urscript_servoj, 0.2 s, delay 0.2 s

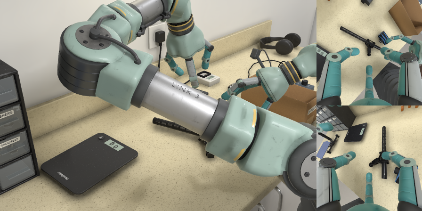R joints 65 -2 -56 96 -132 80 -56, 446 250 1054, 1 83 -55, 43 -50 -75, 70, tips 0 -45 146, 37 21 146, -37 21 146. L joints -20 111 39 112 -91 86 -47, 442 363 1145, 35 -23 -91, 47 -79 38, 57, tips 0 39 146, 31 -17 146, -30 -18 146. Torso joints 356. Camera -389 438 1514, 87 1 -49, 2 -100 0
servoj([1.1382, -0.0312, -0.9756, 1.6678, -2.3062, 1.3987, -0.9756]) # right
rq_move(129) # right
set_thumb([0.000, -0.045, 0.146]) # right
set_index([0.037, 0.021, 0.146]) # right
set_middle([-0.037, 0.021, 0.146]) # right
servoj([-0.3567, 1.9447, 0.6831, 1.9613, -1.5804, 1.5028, -0.8245]) # left
rq_move(153) # left
set_thumb([0.000, 0.039, 0.146]) # left
set_index([0.031, -0.017, 0.146]) # left
set_middle([-0.030, -0.018, 0.146]) # left
set_torso([0.356])

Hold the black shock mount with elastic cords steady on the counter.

servoj([1.0804, -0.1262, -1.0236, 1.4503, -2.3147, 1.3995, -0.8853]) # right
rq_move(120) # right
set_thumb([0.000, -0.046, 0.146]) # right
set_index([0.040, 0.022, 0.147]) # right
set_middle([-0.040, 0.022, 0.147]) # right
servoj([-0.6713, 2.2417, 0.6362, 1.7643, -1.5224, 1.4767, -0.5186]) # left
rq_move(140) # left
set_thumb([0.000, 0.040, 0.146]) # left
set_index([0.035, -0.020, 0.147]) # left
set_middle([-0.035, -0.020, 0.147]) # left
set_torso([0.357])
